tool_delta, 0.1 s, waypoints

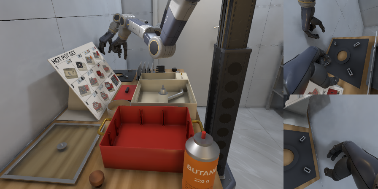R -267 239 1234, -13 98 16, -78 0 -62, 29, tips 15 25 124, 24 69 126, 6 69 125, -10 40 66, -22 39 59. L -136 241 1070, 0 100 0, 63 0 -78, 30, tips 15 -16 124, 15 -78 125, 6 -43 74, -10 -40 66, -21 -39 60. Base. Camera 399, -2 43 90, 100 5 0

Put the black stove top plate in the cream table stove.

R509500539501501501500t500500500i500500500m500500500r500500500l500500500 L500499539500500500501t500501500i500500500m500500500r500500499l501500498 B500500500
